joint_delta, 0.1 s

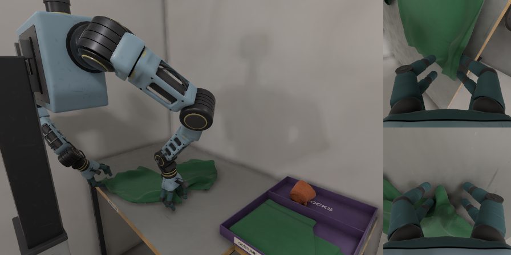R joints 53 24 -120 85 -145 48 90, 350 -106 25, 19 2 -98, -98 -10 -19, 58, tips 19 -37 131, 19 36 131, -19 37 131, -19 -36 131. L joints -28 50 -56 102 -53 -53 116, 204 274 42, 63 13 -77, -75 -15 -64, 40, tips 18 28 131, 19 -28 131, -19 -28 131, -19 28 131. Torso joints 933. Base. Camera -155 -747 574, 66 70 -27, 72 -69 -3

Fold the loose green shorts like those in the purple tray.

R501503500503504498497509t500495500i500506500m500506500r500494500 L500505493504497494506506t500503500i500496500m500496500r500504500 B500500500
